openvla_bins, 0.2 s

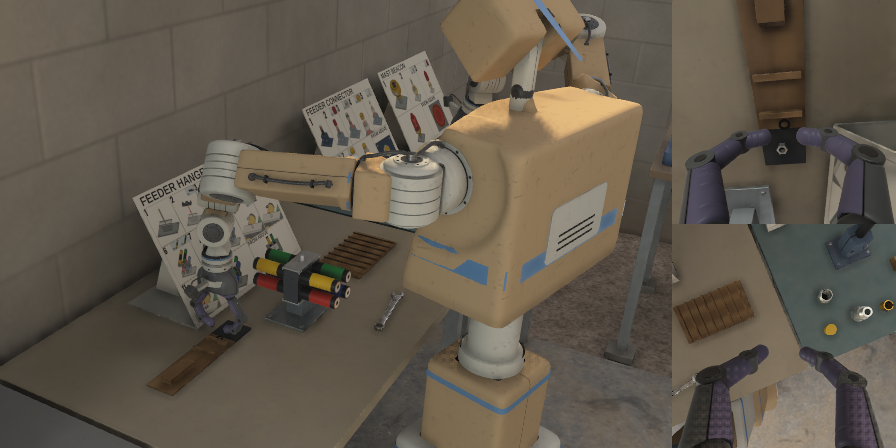R 284 -159 1894, -24 73 64, 80 -23 56, 34, tips 0 -26 146, 0 25 146. L -238 215 1561, -4 90 43, -86 -25 44, 25, tips 0 21 130, 0 -21 131. Base. Camera 894, 4 -90 -43

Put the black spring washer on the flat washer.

128 128 128 128 128 128 68 128 128 128 128 128 128 128 136 133 128 128 128 50 128 128 128 128 128 128 128 128 128
